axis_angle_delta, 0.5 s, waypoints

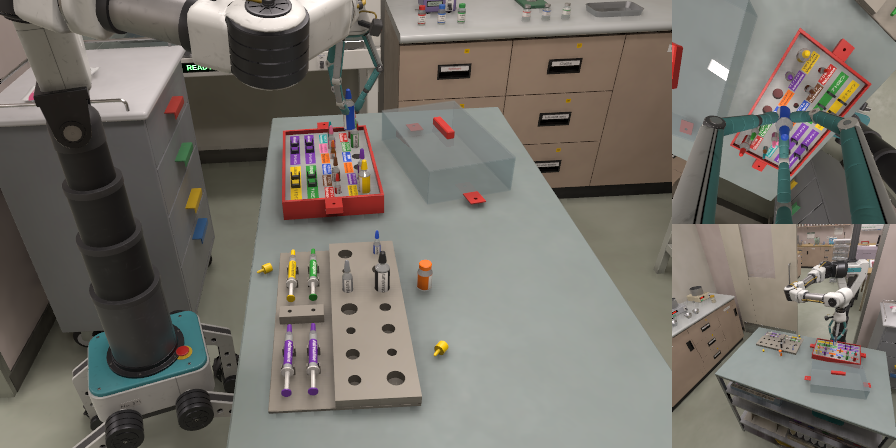R 523 -175 171, -1 0 -100, -98 22 1, 18, tips 0 -15 199, 13 8 200, -14 8 199. Base. Camera 151 -1183 629, 26 78 -57, 94 -34 -4

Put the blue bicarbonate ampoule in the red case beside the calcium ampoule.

position: 3.0 3.9 -7.2; rotation: 0.18 -0.98 0.02 0.4; gripper: 0.3; thumb: 0.0 0.7 -0.2; index: -1.2 -0.7 -0.5; middle: 1.2 -0.5 -0.4
